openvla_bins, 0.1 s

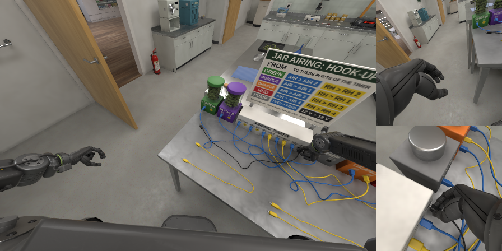R 607 136 680, -19 9 98, 72 69 8, 7, tips 12 31 104, 19 51 105, 5 50 105, -9 36 47, -18 35 43. L -380 151 544, 38 59 72, 2 77 -64, 21, tips 12 -22 105, 20 -56 106, 5 -56 105, -8 -34 56, -18 -33 50. Base. Head 4 50. Camera 654, 0 -64 -77

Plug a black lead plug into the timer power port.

129 127 129 128 128 127 0 128 128 128 128 128 128 128 128 128 128 128 128 128 128 128 128 128 128 128 128 128 67 128 128 128 128 128 128 128 128 128 128 128 128 128 128 128 128 128 128 128 128
